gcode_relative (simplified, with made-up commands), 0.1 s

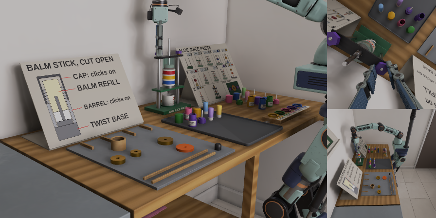R 657 265 270, 0 0 -100, -74 67 0, 27. Base. Camera -426 1430 441, 65 -72 -26, -74 -67 1

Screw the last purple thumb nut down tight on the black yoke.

G91 G1 X0.2 Y0.0 Z-0.3 A0.1 B-0.1 C-0.1 S22.1
